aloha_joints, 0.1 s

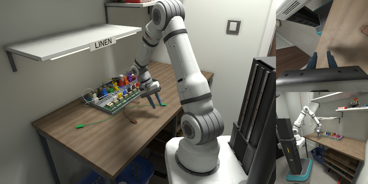R joints 64 28 117 -18 59 49, 177 -371 75, -41 21 -89, 89 -12 -44, 31. Torso joints 471. Base. Camera 268 553 651, 1 -88 -47, -100 1 -4
[1.109, 0.497, 2.034, -0.321, 1.028, 0.861, 0.28, 0.471, 0.000, 0.000, 0.000]

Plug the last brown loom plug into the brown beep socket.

[1.068, 0.503, 2.048, -0.305, 1.069, 1.213, 0.28, 0.471, 0.000, 0.000, 0.000]
